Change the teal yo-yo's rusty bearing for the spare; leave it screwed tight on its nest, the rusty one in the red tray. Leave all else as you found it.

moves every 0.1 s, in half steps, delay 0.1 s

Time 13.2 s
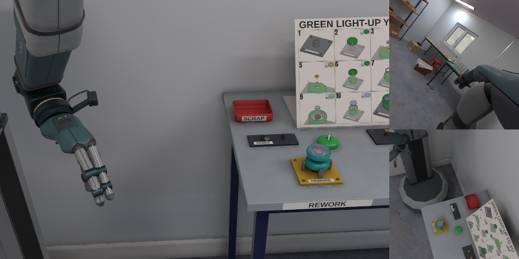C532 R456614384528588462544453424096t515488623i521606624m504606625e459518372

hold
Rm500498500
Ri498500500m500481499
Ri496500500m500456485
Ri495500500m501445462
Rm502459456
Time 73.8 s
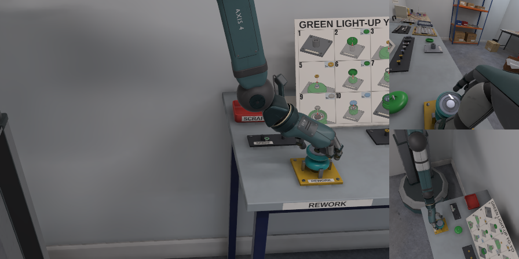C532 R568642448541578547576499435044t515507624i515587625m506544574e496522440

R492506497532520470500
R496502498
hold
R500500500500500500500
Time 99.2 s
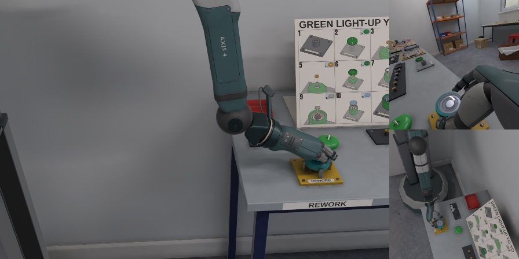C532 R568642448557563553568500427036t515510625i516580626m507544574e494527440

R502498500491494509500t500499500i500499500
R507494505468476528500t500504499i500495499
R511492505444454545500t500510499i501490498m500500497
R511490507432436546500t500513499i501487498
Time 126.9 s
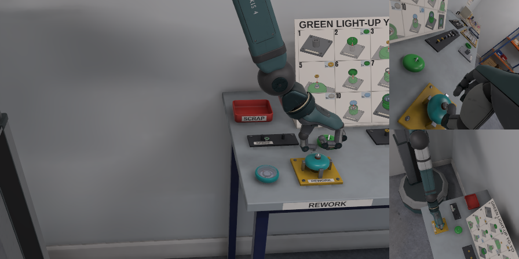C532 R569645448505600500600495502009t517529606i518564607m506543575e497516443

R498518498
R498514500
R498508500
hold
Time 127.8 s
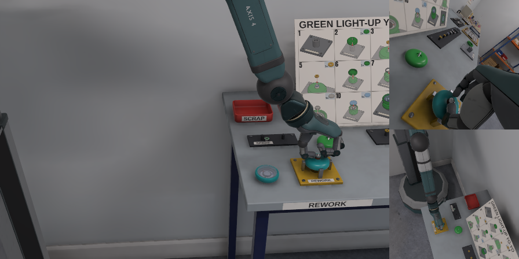C532 R569648448505600500600495502005t517532607i518561608m506543575e497519443

Rt501500500i501495500
Rt500497500i500495500
Rt500499499i500499499
Rt500503498i500498498m500500499
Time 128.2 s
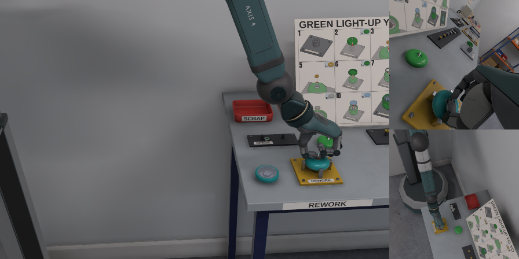C532 R569648448505600500600495502003t518532607i519555608m506543575e497519443

Ri501497498m500500497
hold
Rt500503499m500500497
Rm500500497
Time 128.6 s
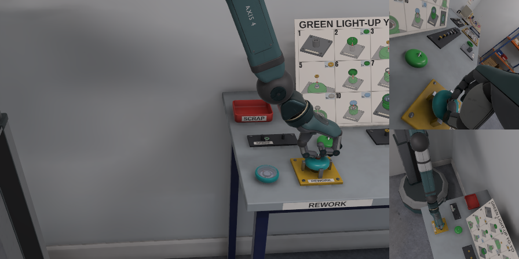C532 R569648448505600500600495502001t518534606i519555608m507543572e497519443

Rm500500497
hold
R502494500m500500497
R502486500
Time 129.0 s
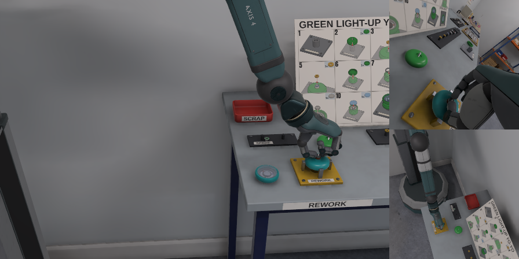C532 R569648448505600500600495502000t518534606i519555608m507543569e497518443

R500480500
R498480500m500501498
R500488500
hold
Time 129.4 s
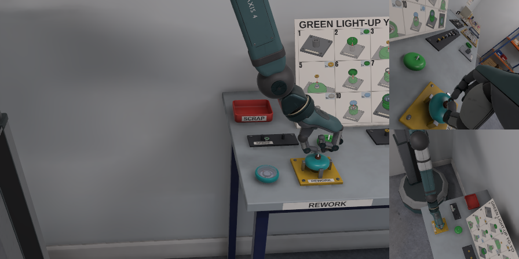C532 R569644448505600500600495502001t518534607i519555608m507544566e498514443

hold
hold
R483492506500498498500
R466484516500496498500
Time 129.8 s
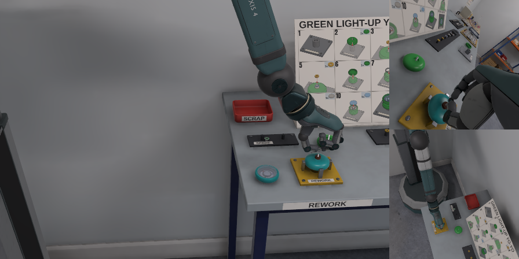C532 R568643449505600500600495502001t518534607i519555608m507544565e498513444

R444488529500494500500
R425498539500492500500
R418508542500490500500
R424518541500490502500
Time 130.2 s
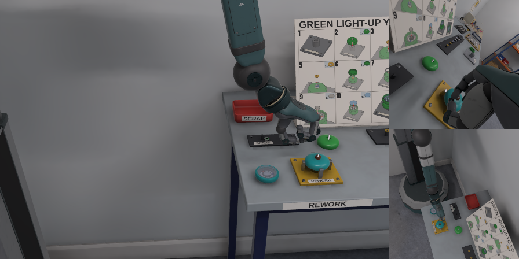C532 R555642455506600500600494507001t518534607i519555608m507544565e499507447

R448546530
R472568515500498500500
R489566507500498500500t500504498i500495498m500500499
R498554504
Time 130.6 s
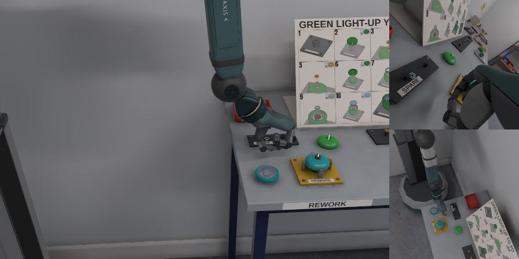C532 R545654460505600500599495511001t518534607i519555608m507544565e497517451

R500538502
R500524500
R500512500
hold
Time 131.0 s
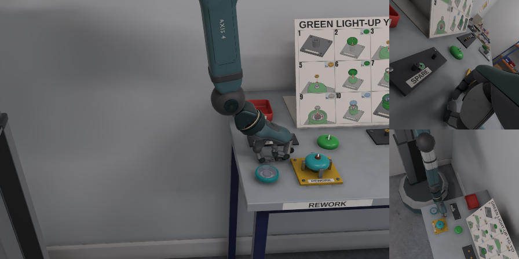C532 R546660460506600500599494511001t517534606i519555608m507544564e495523451

hold
Rt500502499i500498499
Rt500500501i500499500
Rt500498500i500502500
Rt500495500i499504500
Rt500492501i499510500m500500502
Rt500491502i498511501m500499506
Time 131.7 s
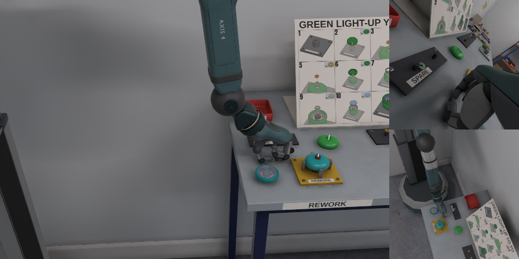C532 R546660461506600501599494511003t517533605i519557607m507544564e495523451

R498504498t500492502i499509500m500500506
Rt500493502i499506500m500500506
Rt500498501i500501500m500500505
Rt500502501i500497500m500500502
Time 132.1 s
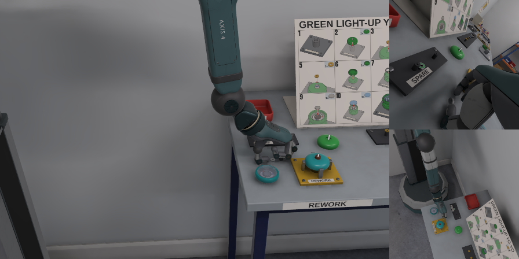C532 R546660461506600500599494512013t517527605i517566607m507544572e495523451

Rt501503501i501495500m500500497
Rm500500497
Rt500502500m500500497
R502492500t500501500i499502501m500500504
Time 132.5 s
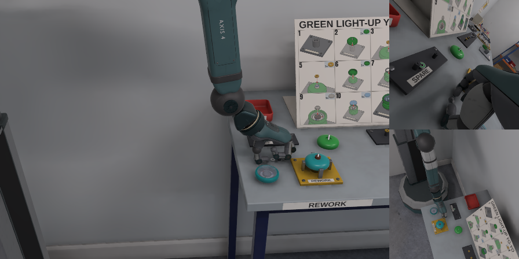C532 R545660460505600500599495512009t517529605i518562607m507544570e495523451

R502468500t500500501i499503501
R504440499t500499502
R506418497
R524424487500504500500
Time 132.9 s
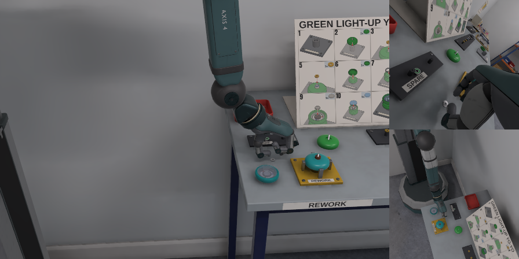C532 R546651460506600500599494511010t517530606i518565608m507544574e498511451

R554450472500508500500
R575476461500510500500
R584492456500510500500
R575502461500508500500
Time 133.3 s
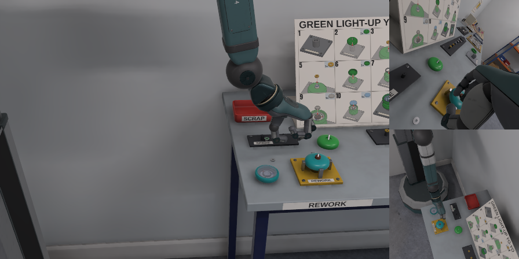C532 R556641455506600500600494507010t517529607i518565608m507544574e499506447

R558508469500506500500
R535508480
hold
R502500496
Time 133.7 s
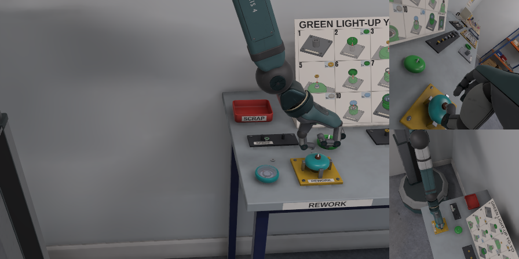C532 R569643448505600500600495502010t517529607i518565608m507544574e498513443

hold
hold
R500514500
R498524500
